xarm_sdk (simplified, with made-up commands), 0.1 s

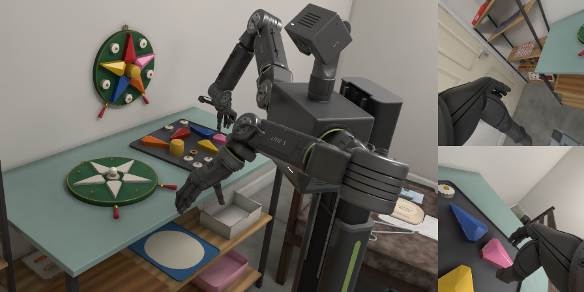R 86 -600 76, 2 2 -100, -70 -71 -2, 52, tips 12 7 104, 20 72 105, 5 72 105, -8 34 56, -18 32 50. L 408 178 259, 0 0 -100, -100 0 0, 81, tips 13 10 103, 18 -89 104, 3 -90 105, -11 -90 102, -24 -88 86. Base. Camera 684 1003 831, -31 -84 -44, -95 30 10
right.set_servo_cartesian([85.7, -599.9, 76.2, -178.7, 0.0, -44.8])
right.set_gripper_position(553)
right.move_thumb(12.3, 6.9, 104.3)
right.move_index(19.9, 72.1, 105.1)
right.move_middle(5.3, 71.9, 105.2)
right.move_ring(-8.4, 33.7, 55.6)
right.move_little(-18.1, 32.5, 49.9)
left.set_servo_cartesian([407.7, 178.3, 258.5, 179.9, 0.0, -90.0])
left.set_gripper_position(850)
left.move_thumb(12.6, 10.3, 103.3)
left.move_index(17.7, -89.0, 104.3)
left.move_middle(3.3, -89.5, 105.2)
left.move_ring(-10.5, -90.1, 102.1)
left.move_little(-23.7, -87.9, 85.7)
base.move(0.0, 0.0, 0.0)

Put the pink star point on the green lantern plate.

right.set_servo_cartesian([73.0, -603.9, 56.5, -180.0, -0.1, -49.5])
right.set_gripper_position(555)
right.move_thumb(12.4, 6.7, 104.3)
right.move_index(19.8, 71.8, 105.1)
right.move_middle(5.2, 72.2, 105.3)
right.move_little(-17.9, 32.5, 50.0)
left.set_servo_cartesian([407.7, 178.0, 258.7, 179.9, 0.0, -90.0])
